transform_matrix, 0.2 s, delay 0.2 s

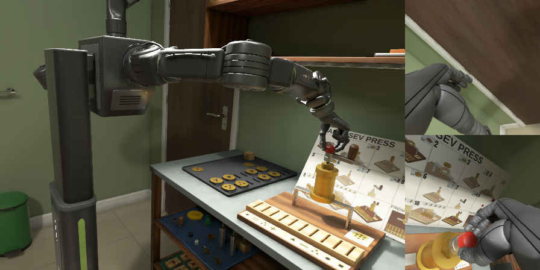R 509 -535 1093, -2 0 -100, 82 -57 -1, 23, tips 12 20 105, 20 55 105, 5 56 106, -8 36 47, -18 35 42. L 294 608 1241, 31 14 -94, -85 -40 -34, 81, tips 13 10 103, 18 -89 104, 3 -90 105, -11 -90 102, -24 -88 86. Base. Camera -287 -917 1304, 60 76 -24, 79 -60 6
right matrix: 0.572 0.820 -0.017 0.509 0.820 -0.572 0.001 -0.535 -0.009 -0.015 -1.000 1.093; gripper: 0.023; thumb: 0.012 0.020 0.105; index: 0.020 0.055 0.105; middle: 0.005 0.056 0.106; ring: -0.008 0.036 0.047; little: -0.018 0.035 0.042
left matrix: 0.421 -0.853 0.307 0.294 -0.907 -0.397 0.142 0.608 0.001 -0.339 -0.941 1.241; gripper: 0.081; thumb: 0.013 0.010 0.103; index: 0.018 -0.089 0.104; middle: 0.003 -0.090 0.105; ring: -0.011 -0.090 0.102; little: -0.024 -0.088 0.086
base: 0.000 0.000 0.000

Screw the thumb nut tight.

right matrix: -0.301 0.953 -0.006 0.507 0.954 0.301 -0.002 -0.536 0.000 -0.007 -1.000 1.094; gripper: 0.033; thumb: 0.012 0.016 0.105; index: 0.020 0.061 0.105; middle: 0.005 0.063 0.105; ring: -0.008 0.035 0.052; little: -0.018 0.034 0.047
left matrix: 0.421 -0.853 0.308 0.294 -0.907 -0.397 0.142 0.608 0.002 -0.339 -0.941 1.241
